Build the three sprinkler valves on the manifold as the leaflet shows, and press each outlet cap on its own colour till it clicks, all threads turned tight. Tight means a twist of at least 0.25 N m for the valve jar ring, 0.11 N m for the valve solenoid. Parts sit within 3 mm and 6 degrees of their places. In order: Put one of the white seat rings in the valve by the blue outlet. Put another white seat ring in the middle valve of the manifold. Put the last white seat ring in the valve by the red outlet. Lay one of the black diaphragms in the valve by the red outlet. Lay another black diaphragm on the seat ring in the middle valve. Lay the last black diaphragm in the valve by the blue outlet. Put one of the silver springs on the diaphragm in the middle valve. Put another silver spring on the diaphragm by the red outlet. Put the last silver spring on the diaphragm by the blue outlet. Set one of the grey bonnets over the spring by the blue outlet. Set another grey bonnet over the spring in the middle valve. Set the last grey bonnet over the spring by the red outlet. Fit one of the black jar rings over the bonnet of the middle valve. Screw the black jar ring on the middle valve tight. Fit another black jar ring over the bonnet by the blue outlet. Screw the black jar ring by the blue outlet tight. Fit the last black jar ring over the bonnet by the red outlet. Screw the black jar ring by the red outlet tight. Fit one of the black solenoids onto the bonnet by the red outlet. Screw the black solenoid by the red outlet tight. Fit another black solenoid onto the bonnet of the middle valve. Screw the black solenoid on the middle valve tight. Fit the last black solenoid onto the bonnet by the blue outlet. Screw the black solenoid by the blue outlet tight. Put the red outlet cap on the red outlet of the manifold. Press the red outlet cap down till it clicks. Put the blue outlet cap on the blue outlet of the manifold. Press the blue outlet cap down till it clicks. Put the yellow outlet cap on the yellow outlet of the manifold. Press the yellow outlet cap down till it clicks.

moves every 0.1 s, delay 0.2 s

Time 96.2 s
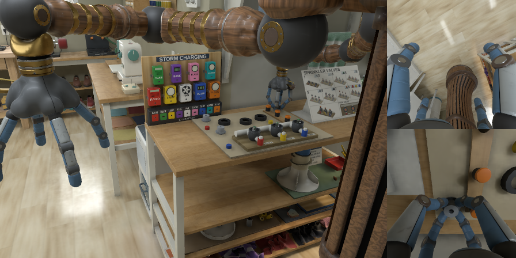C524 R625646665500600500408500540031t500475679i524500679m499525679r474500678e672550574 L425577387500600499435501576195t500610679i610500679m500390679r390500679e471517478

R501477464e531493488
R501480456t500509495i487499494m501488494r512500494
R501483452t500510495i486499493m501486493r513500493
R501486451t500511495i485499493m501485493r514500493
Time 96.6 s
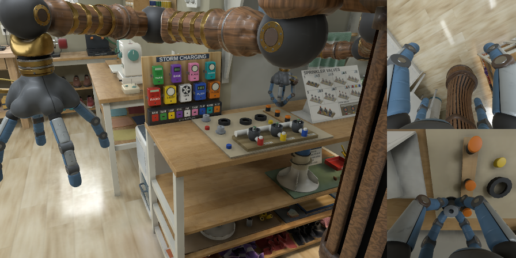C524 R625635655500600501408500540031t500475679i524500679m499525679r474500679e685547570 L425577387500600499435501576195t500610679i610500679m500390679r390500679e471517478

R501488450e525500483
R501489450e524498483
R501490450
R501491450
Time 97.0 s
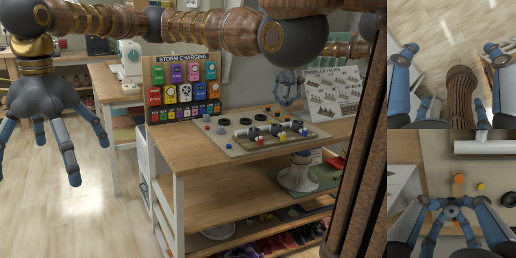C524 R626629634500600502408500540030t500475679i524500679m500525679r474500678e701547560 L425577387500600500435501576195t500610679i610500679m500390679r390500679e471517478

R501492449
R501494449e517501482
R501495449
R501495451
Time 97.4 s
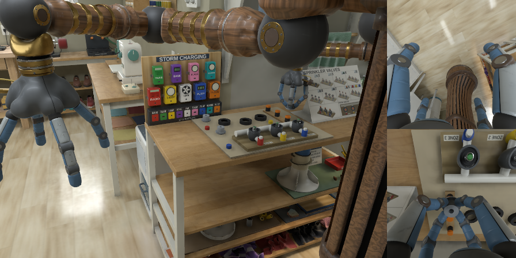C524 R627625612500600502408499540030t500475679i524500679m500525679r474500678e712548550 L425577387500600499435501576195t500610679i610500679m500390679r390500679e471517478

R500497457
R500498466
R500499476
R500499484t500509495i487500494m500488494r511500495
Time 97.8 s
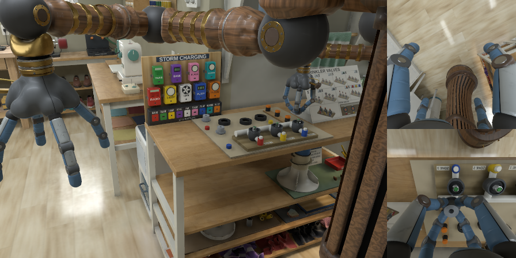C524 R627623592500600502408499540030t500475679i524500679m500525679r474500678e719549541 L425577387500600500435501576195t500610679i610500679m500390679r390500679e471517478

R500499490t500508496i488500495m500489495r509500496
R500499494i489500495m500490495
R500499497499500500500
hold
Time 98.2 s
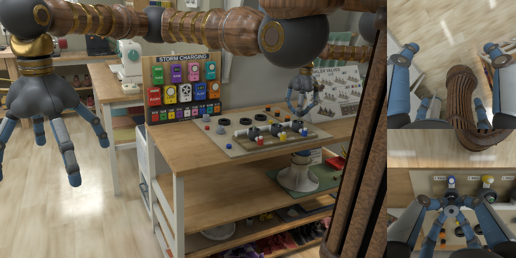C524 R627623584500600501408500540030t500475679i524500679m500525679r474500678e721550538 L425577387500600499435501576195t500610679i610500679m500390679r390500679e471517478

hold
hold
hold
R500504498
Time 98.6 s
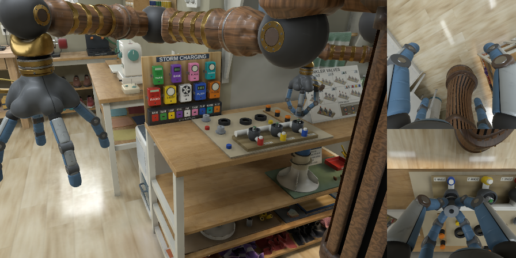C524 R627623583500600500408500540031t500475679i524500679m500526679r474500678e721550538 L425577387500600499435501576195t500610679i610500679m500390679r390500679e471517478

R501510498
R501513498
R500513498
R500510499
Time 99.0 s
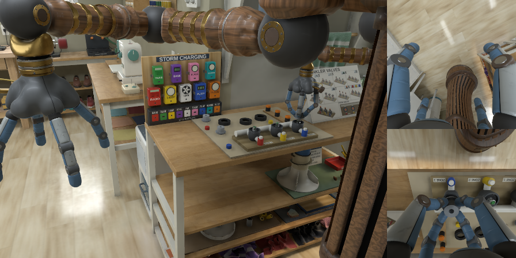C524 R628627583500600500408500540031t500475679i524500679m500526679r474500678e721551537 L425577387500600499435501576195t500610679i610500679m500390679r390500679e471517478

R500508498
R500505498
R500503499e499498503
Re499497504
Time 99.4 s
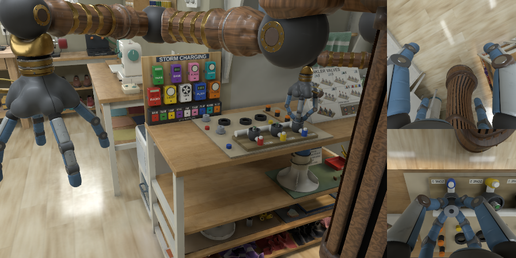C524 R628632583500600500408500540031t500475679i524500679m500526679r474500678e721554537 L425577387500600499435501576195t500610679i610500679m500390679r390500679e471517478

hold
hold
hold
Rt500504498i494499497m500495498r505500498
Rt500499500i499500500m500499500r501500500
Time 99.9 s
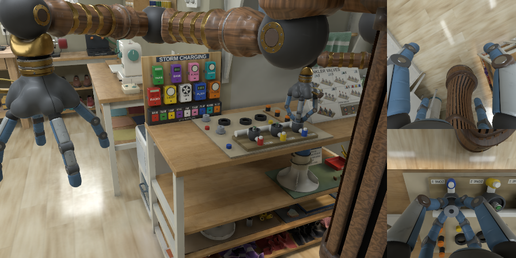C524 R628632583500600500408500540031t500475679i524500679m500526679r474500678e721553537 L425577387500600499435501576195t500610679i610500679m500390679r390500679e471517478

Ri501500500m500501500r499500500
Rt500499500i502500500m500502500r498500500
Rt500498500i502500500m500502500
Rt500497500i503500500m500503500r497500500
Rt500495500i507500500m500505500r495500500
Ri506500499m500504500r496500500
Ri504500499r498500500
Rt500499500
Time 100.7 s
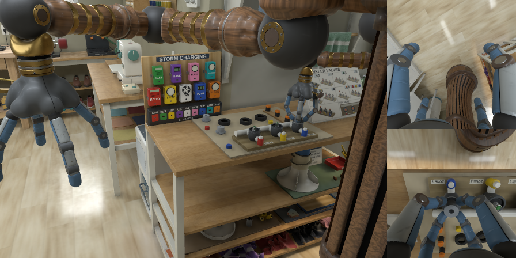C524 R628632583500600500408500540038t500471679i528500680m500529679r471500679e721553537 L425577387500600499435501576195t500610679i610500679m500390679r390500679e471517478

hold
R500498499
R500495499
R500490498
R497484499t500499500i501500500m500501500r499500500
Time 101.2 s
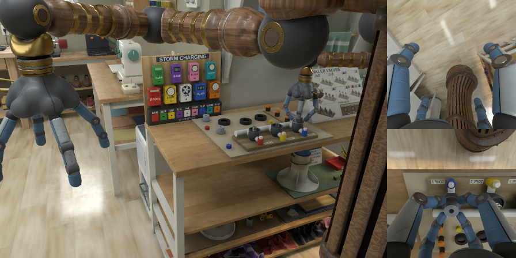C524 R628632583500600500408500540045t500468679i533500679m500532679r468500679e721553537 L425577387500600499435501576195t500610679i610500679m500390679r390500679e471517478

R491478500
R478480500
R461489501
R450498502
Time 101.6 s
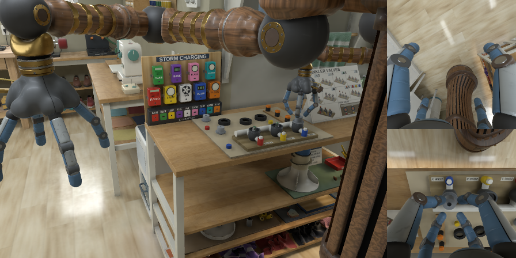C524 R625624584500600500408500540046t500467679i533500679m500533679r467500679e720551539 L425576387500600499435501576195t500610679i610500679m500390679r390500679e471517478

R448504502
R448508501
R449510501e455509530
R450510501
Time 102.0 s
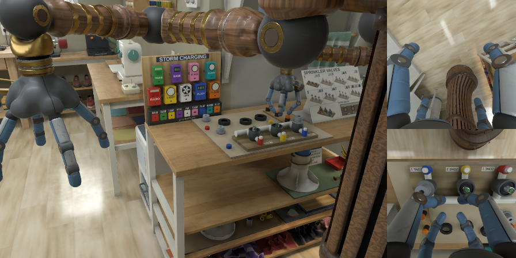C524 R603625585501600500408501540047t500467679i533500679m500533679r467500679e705554553 L425577387500600499435501576195t500610679i610500679m500390679r390500679e471517478

R450511501
R449512501
R449512501
R450511502
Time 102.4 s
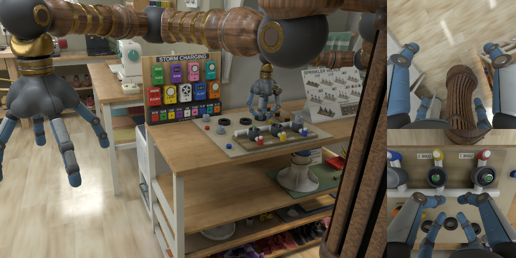C524 R583629586501600499408501540047t500467679i533500679m500533679r467500679e685558565 L425577387500600499435501576195t500610679i610500679m500390679r390500679e471517478

R450511502e451505514
R450511502e449502513
R449510502
R454508502
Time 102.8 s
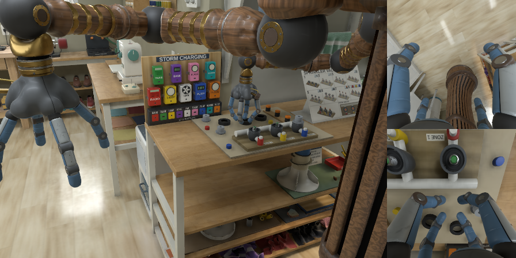C524 R560635586501600499408501540047t500467679i533500679m500533679r467500679e663562572 L425577387500600499435501576195t500610679i610500679m500390679r390500679e471517478

R462505502
R472502501
R481501500
R489500501
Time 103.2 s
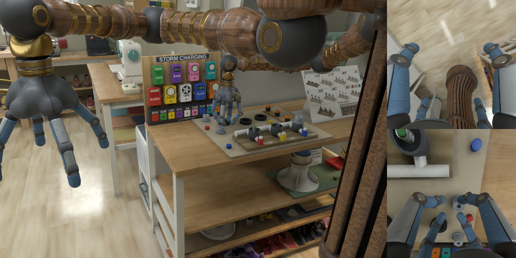C524 R538639587501600499408501540047t500467679i533500679m500533679r467500679e643563575 L425577387500600499435501576195t500610679i610500679m500390679r390500679e471517478

R495499500
R498499500
hold
hold
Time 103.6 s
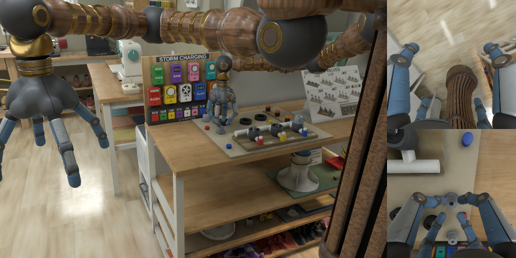C524 R533639588500600500408500540047t500467679i533500679m500533679r467500679e637563575 L425577387500600500435501576195t500610679i610500679m500390679r390500679e471517478

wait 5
R502500500
hold
hold
hold
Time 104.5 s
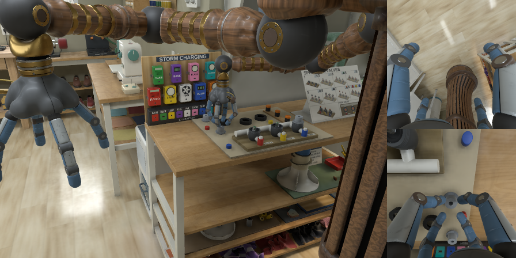C524 R533639588500600500408500540047t500467679i533500679m500533679r467500679e637563575 L425577387500600500435501576195t500610679i610500679m500390679r390500679e471517478

R502505500
R502512500e497502499
R501516500
R501516500t500503500i498500500m500496500r502500500
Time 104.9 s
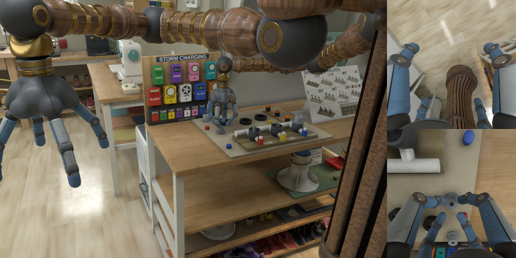C524 R533641588500600500408500540047t500467679i533500679m500533679r467500679e637563575 L425577387500600500435501576195t500610679i610500679m500390679r390500679e471517478

R501513499t500505500i496500500m500494500r505500500
R501506499t500505500i496500500m500494500
R500502499t500505500i495500500m500494499r505500500
Rt500505500i495500500m500494499r505500500
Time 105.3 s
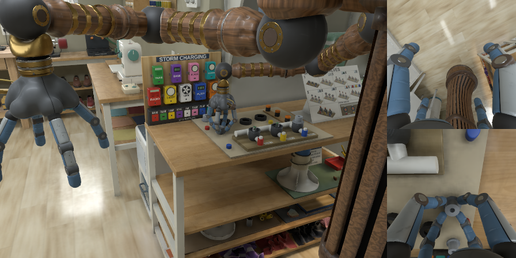C524 R534648588500600500408500540039t500471679i531500679m500530679r469500679e637566574 L425577387500600500435501576195t500610679i610500679m500390679r390500679e471517478

Rt500505500i495500500m500494500r505500500
Rt500500499i495500500m500499500r505500500
Rt500503498i498500499m500497498r502500499
R501500499t500507496i493500496m500491495r507500496
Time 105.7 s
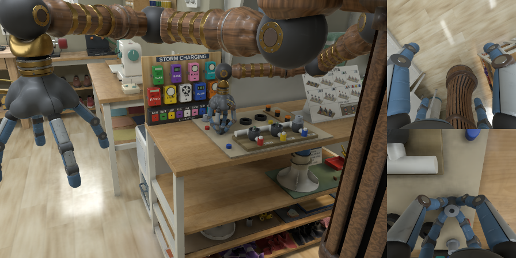C524 R534648588500600500408500540033t500474680i527500680m500526680r474500680e637566574 L425577387500600500435501576195t500610679i610500679m500390679r390500679e471517478

Rt500511495i488500493m500486493r512500493
Rt500512495i485500493m500483492r515500493
R501497499r514500493
R501493499
R503489499
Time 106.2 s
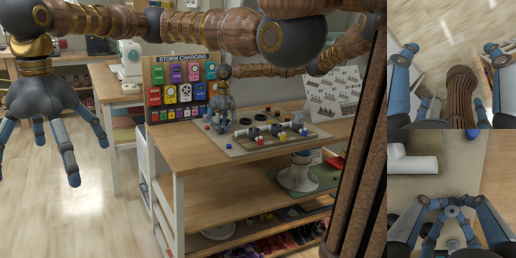C524 R534649588500600500408500540030t500475679i526500678m500525679r476500678e637566574 L425577387500600500435501576195t500610679i610500679m500390679r390500679e471517478

R508485497
R517482495
R527481493e524493502
R536480491e533493500
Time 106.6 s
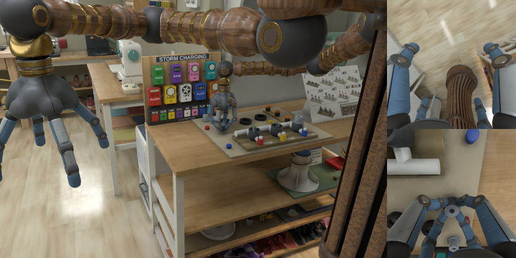C524 R535644588500600500408500540030t500475679i526500679m500525679r476500678e639565574 L425577387500600500435501576195t500610679i610500679m500390679r390500679e471517478

R544478489e539494497
R548478487e543493495
R550479487
R550481487
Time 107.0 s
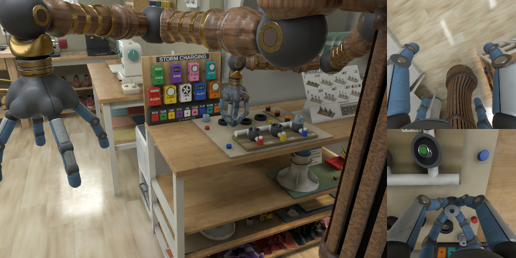C524 R547637585500600501408499540030t500475679i526500679m500525679r476500678e655562574 L425577387501600500435501576195t500610679i610500679m500390679r390500679e471517478

R550483487
R551485486
R551487486e544490482
R547491487
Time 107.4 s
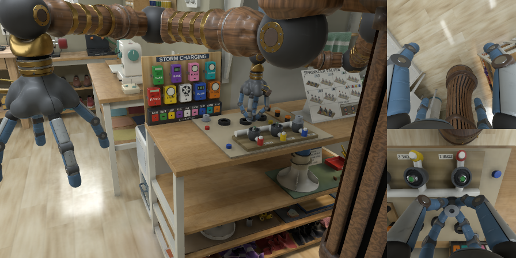C524 R569628579499600501408499540030t500475679i526500679m500525679r476500678e677560568 L425577387500600500435501576195t500610679i610500679m500390679r390500679e471517478

R539495489
R530499492
R520500495
R512501496
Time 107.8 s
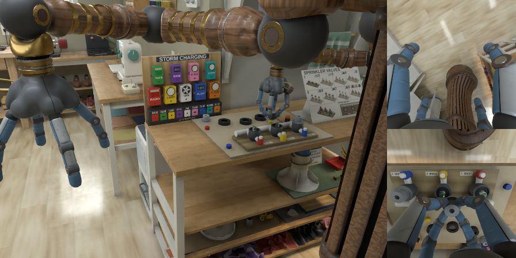C524 R592623573499600501408499540030t500475679i526500679m500525679r476500678e696557559 L425577387500600500435501576195t500610679i610500679m500390679r390500679e471517478

R507501497
hold
R501499499500500499500
hold
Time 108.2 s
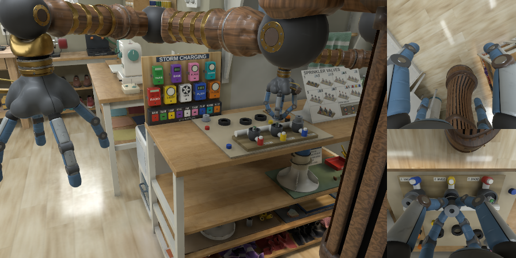C524 R599624572500600500408500540030t500475679i526500679m500525679r476500678e702557555 L425577387500600499435501576195t500610679i610500679m500390679r390500679e471517478

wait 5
R500499498
hold
hold
hold
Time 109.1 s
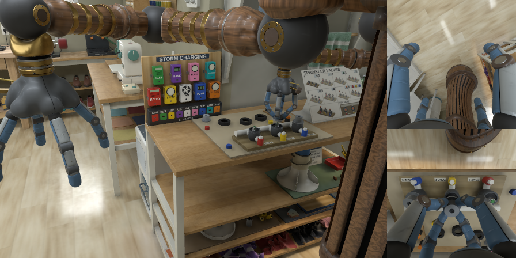C524 R599624572501600500408501540030t500475679i526500679m500525679r476500678e701556555 L425577387500600499435501576195t500610679i610500679m500390679r390500679e471517478

R499504499
R499510498
R499513498
R500513499
R500511499
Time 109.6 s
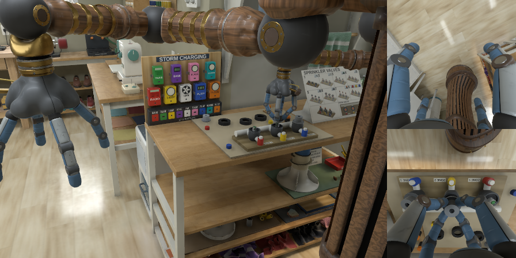C524 R599626572501600500408501540030t500475679i526500679m500525679r476500678e701558555 L425577387500600500435501576195t500610679i610500679m500390679r390500679e471517478

R500511499i485500492m500484492r511500495
R500513499r512500494
R501513499
R501509500
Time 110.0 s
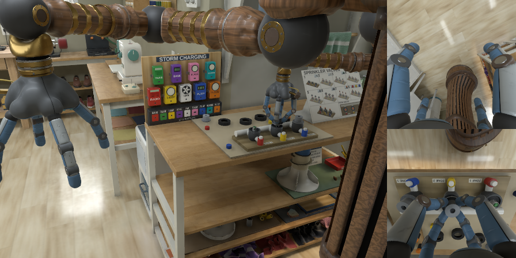C524 R598629572501600501408500540030t500475679i527500679m501525678r478500676e701559554 L425577386500600500435501576195t500610679i610500679m500390679r390500679e471517478

Rt500512494i488501495r515500493
hold
hold
Rt500509496i491500496m500488495r512500494
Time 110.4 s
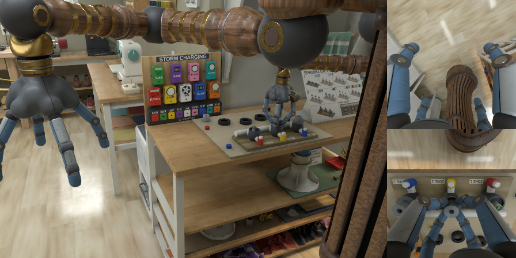C524 R598632572500600500408501540030t500475679i525500678m500524678r476500678e701561553 L425577387500600499435501576195t500610679i610500679m500390679r390500679e471517478

Rt500503499i497500499m500496499r504500499
Rt500499500i501500500m500501500r499500500
Rt500499500i501500500m500501500r499500500
Rt500498499i502500500m500502499r499500499
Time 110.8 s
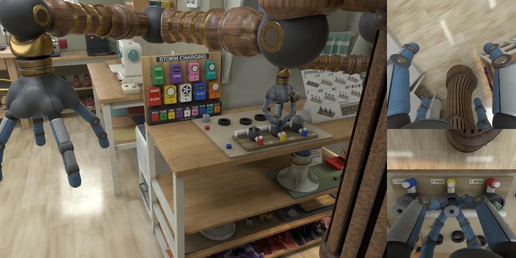C524 R598632572500600500408500540030t500475680i526500678m500525679r476500678e701561553 L425577387500600500435501576195t500610679i610500679m500390679r390500679e471517478

Rt500498499i503500500r498500499
Rt500494500i507500501m501505500r495500499
Rt500495500i510500502m501506501r494500500
R500499499i511500503m500507501r496500501
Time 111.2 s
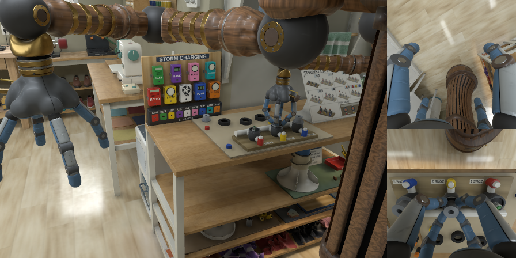C524 R598632572500600500408501540035t500472679i526500677m500527678r473500678e701561553 L425577387500600500435501576195t500610679i610500679m500390679r390500679e471517478

Ri511501504m500507502
Ri504501502m500502501
Ri497500500m500499500
R501497499i495500499
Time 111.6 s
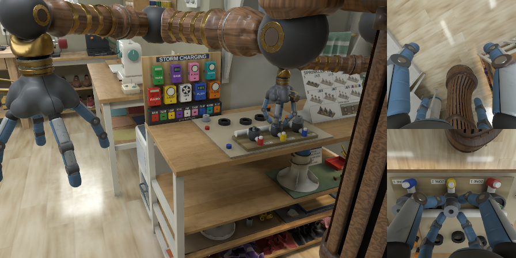C524 R598632572501600500408501540046t500467679i536500679m500534679r467500678e701561553 L425577387500600499435501576195t500610679i610500679m500390679r390500679e471517478

R501493499
R499488499t500499500i499500500m499500500r499500500
R496481501m500501500
R491478505e490489514
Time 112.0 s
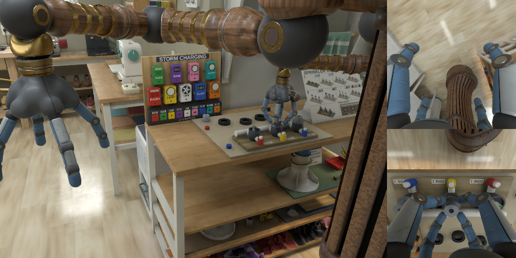C524 R599631572501600500408501540046t500467679i534500679m500533679r467500679e701560553 L425577387500600499435501576195t500610679i610500679m500390679r390500679e471517478

R477484514e477491522
R465492523e464496527
R460500527e458501526
R459505527m500499500e458501523
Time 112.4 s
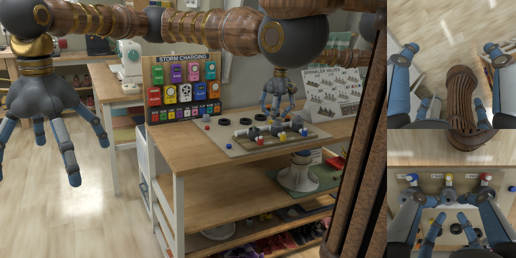C524 R593623575500600500408500540048t500466679i534500679m500534679r467500679e696556559 L425576387500600500435501576195t500610679i610500679m500390679r390500679e471517478

R460507526e459501520
R461508526e460502517
R461510526e459502515
R461510526e457500514
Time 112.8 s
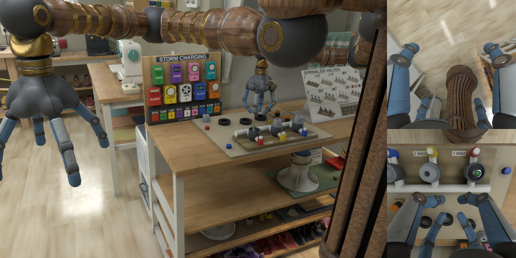C524 R575625587501600499408502540047t500466679i534500679m500533679r467500679e677556570 L425577387500600499435501576195t500610679i610500679m500390679r390500679e471517478

R461511526e457499512
R461511526e456501509
R461511526e456500507
R461511526e454498506
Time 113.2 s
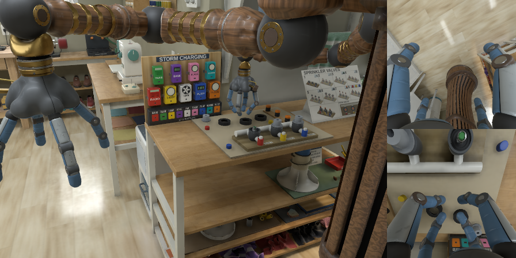C524 R557630599501600499408502540047t500466679i534500679m500533679r467500679e658556576 L425577387500600499435501576195t500610679i610500679m500390679r390500679e471517478

R461510527e452497504
R461510527e450498501
R461510527e448496499
R462508526e447495496
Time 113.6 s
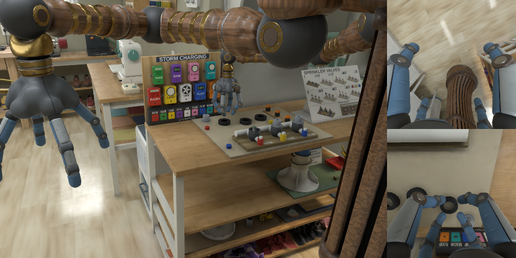C524 R540635611501600499408502540047t500466679i534500679m500533679r467500679e638555579 L425577387500600499435501576195t500610679i610500679m500390679r390500679e471517478

R468505523e452495494
R475504518502500501500e459494494
R483502513
R489500508
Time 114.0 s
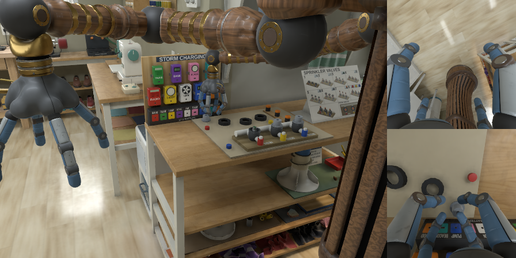C524 R523639622501600498408502540047t500466679i534500679m500533679r467500679e615553577 L425577387500600499435501576195t500610679i610500679m500390679r390500679e471517478

R494499505
R498499503
hold
hold
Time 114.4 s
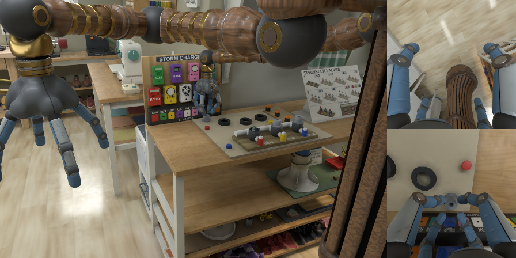C524 R516639627501600499408501540047t500466679i534500679m500533679r467500679e606551576 L425577387500600500435501576195t500610679i610500679m500390679r390500679e471517478

hold
hold
hold
hold
